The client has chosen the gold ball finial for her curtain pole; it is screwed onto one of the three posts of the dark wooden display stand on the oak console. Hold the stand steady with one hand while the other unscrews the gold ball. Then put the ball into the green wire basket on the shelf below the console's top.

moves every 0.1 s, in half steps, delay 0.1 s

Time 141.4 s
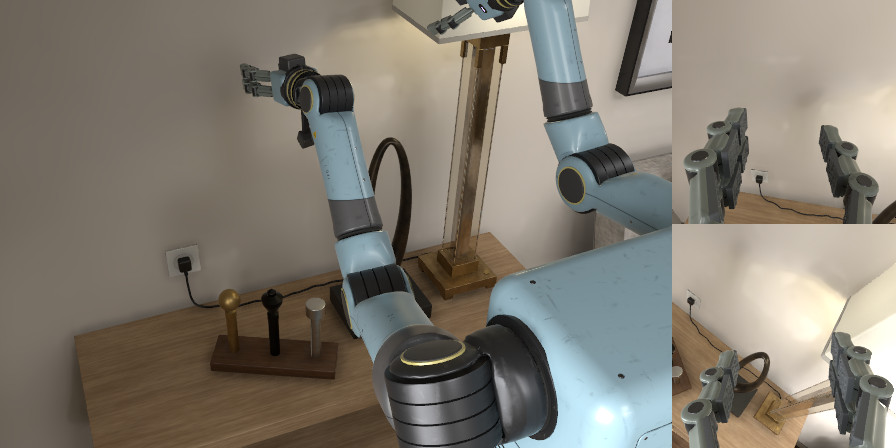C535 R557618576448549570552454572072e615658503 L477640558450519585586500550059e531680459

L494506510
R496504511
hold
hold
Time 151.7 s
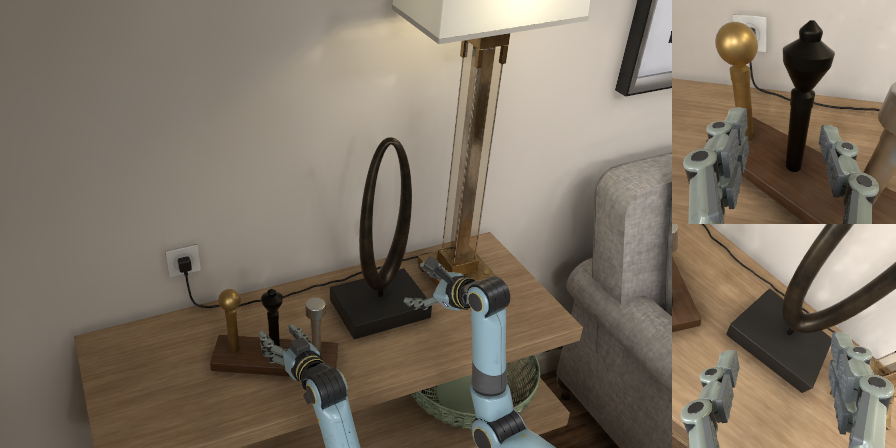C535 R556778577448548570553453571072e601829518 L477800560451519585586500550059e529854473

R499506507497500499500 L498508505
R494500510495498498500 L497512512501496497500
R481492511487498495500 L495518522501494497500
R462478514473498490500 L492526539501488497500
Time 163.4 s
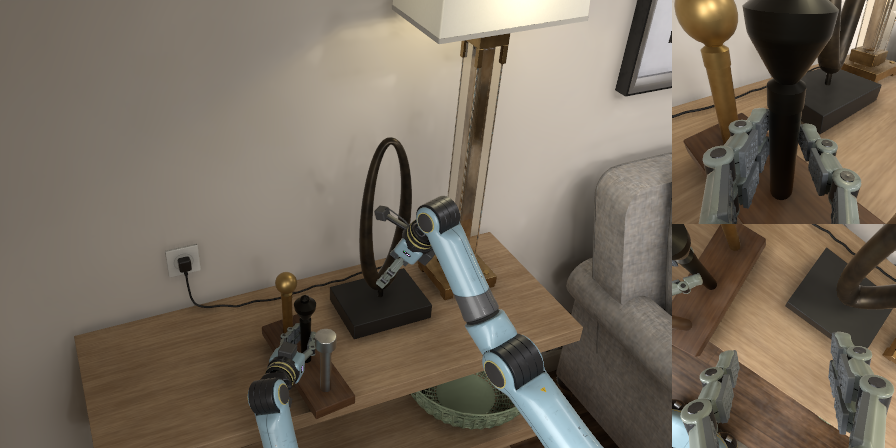C535 R540763573466587534550486585072e600771513 L492804563532517593595501468025e501854465

L518496476502538499500
L517494479502536499500
L516496477502536499500
L514496478502536499500
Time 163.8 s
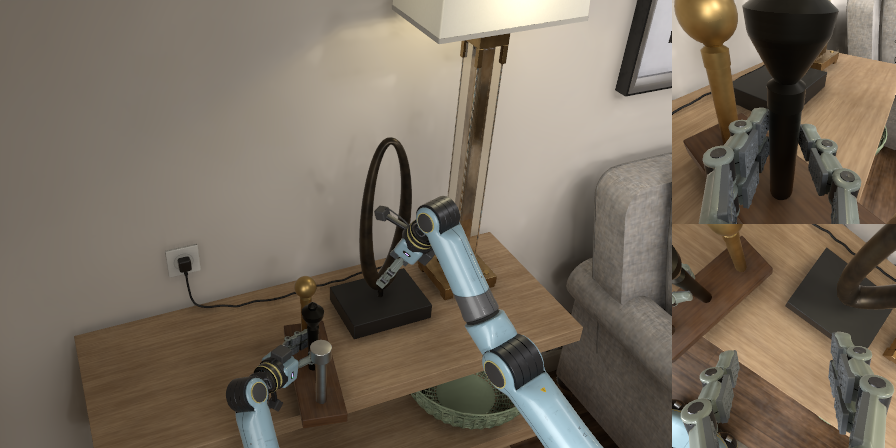C535 R540763573466587534550486585072e600771513 L496804557557517580581502442025e493850464

L513496481500536500500
L516494482500536500500
L516494483501536497500
L517496485501536497500
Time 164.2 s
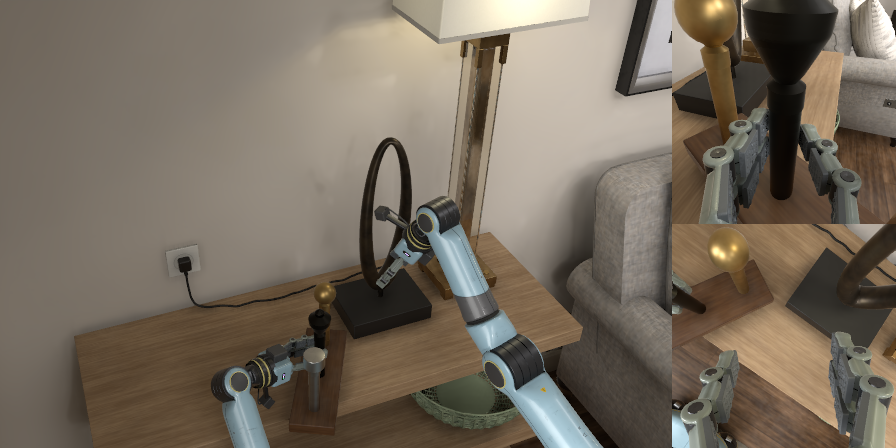C535 R540763573466587534550486585072e600771513 L500804552578518560561502420025e490843466

L522496490502536499500
L526496494502534499500
L535494503501534497500
L545494512499532498500
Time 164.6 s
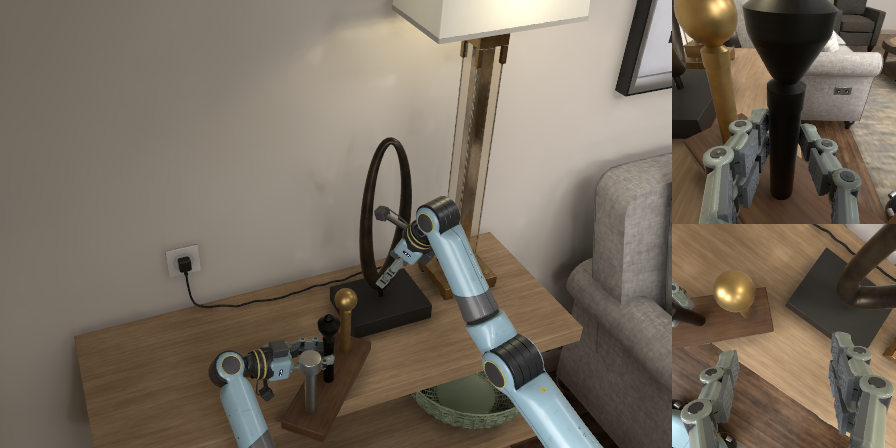C535 R540763573466587534550486585072e600771513 L505804549592518535536502407025e491833472

L557492522501528497500
L565492534501520497500
L566492542501512497500
L566490546501506497500
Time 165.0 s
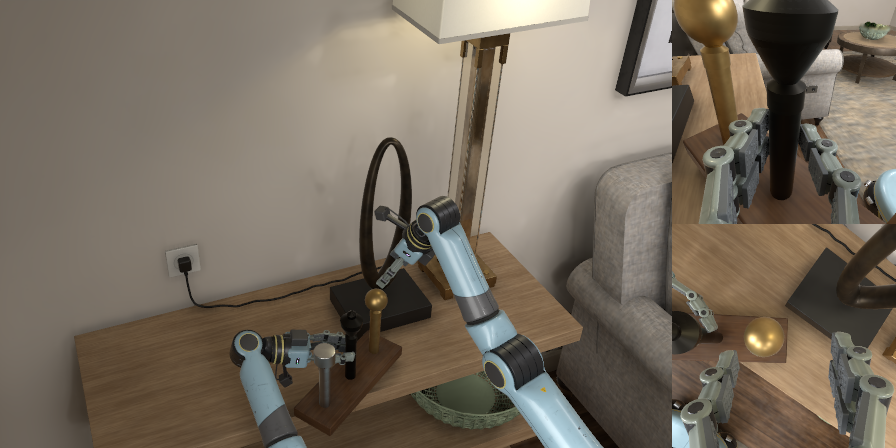C535 R540763573466587534550486585072e600771513 L518805553597518516516501401025e498821479

L562492546
L556492544
L545496539
L533500533
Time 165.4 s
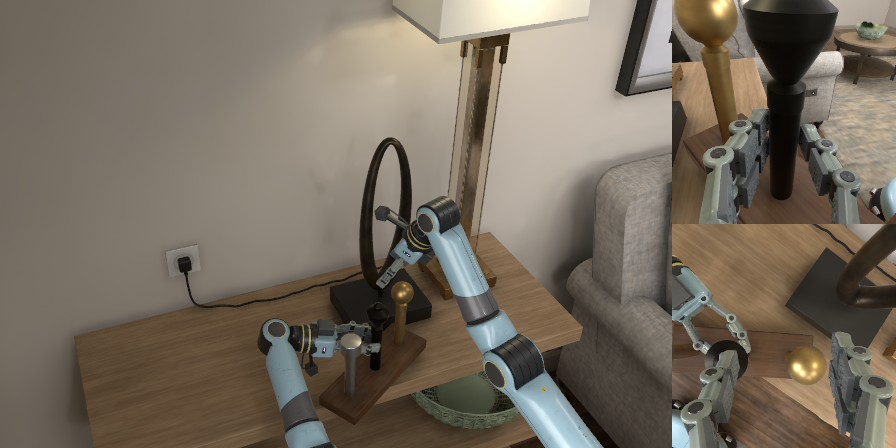C535 R540764573466587534550486585072e600771513 L532805560597518514514502401025e506814484

L519508526
L506514522
L499514516499498498500
L495510513
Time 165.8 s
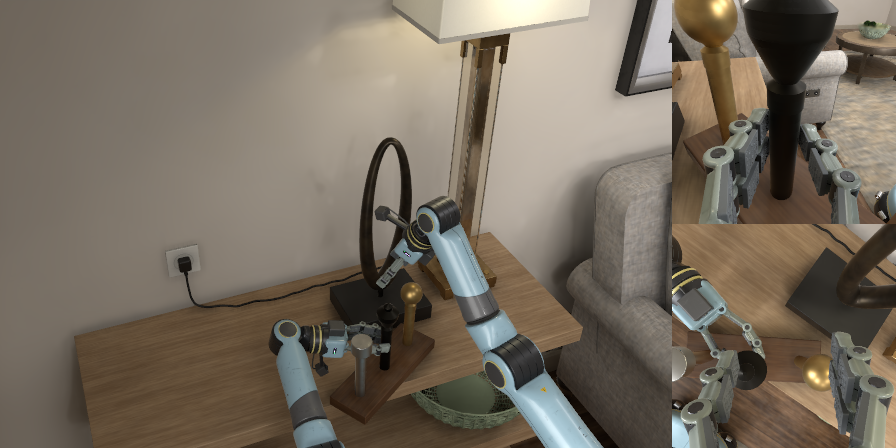C535 R540763573466587534550486585072e600771513 L537809563597518514514502401025e509813485

L497502512
L497496512502500495500
L497494512499500494500
hold
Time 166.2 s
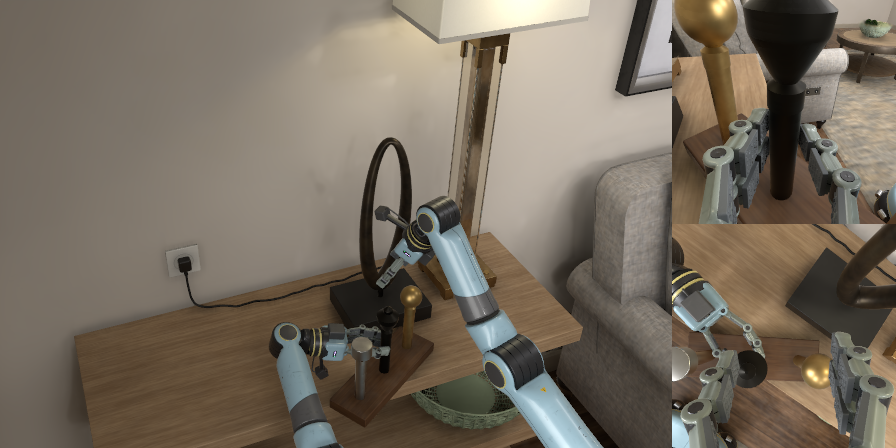C535 R540763573466587534550486585072e600771513 L537810563597518514514501401025e509815484

hold
R504506503500502500500 L496492515
R508514507497502499500
R515526517495504498500
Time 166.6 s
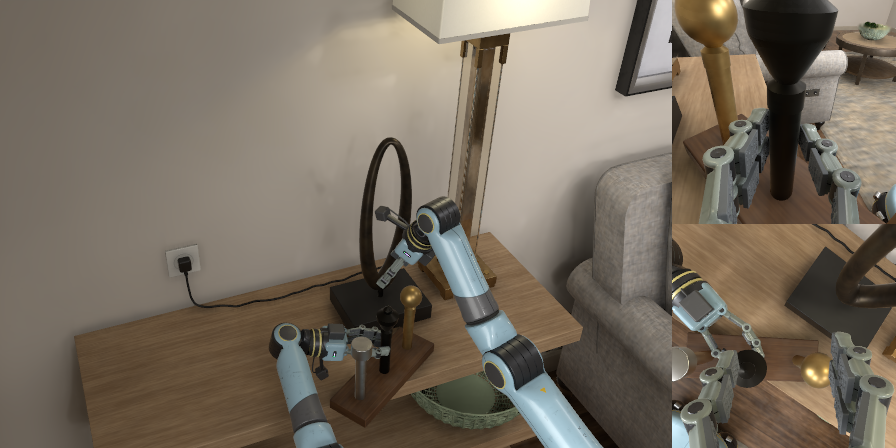C535 R540764573466588534551486585072e600771513 L537810563597518514515500401025e509815485

R524538526494508496500
R528546531494510496500
R530550535494512496500
R530554535491512495500 L497494512502500495500
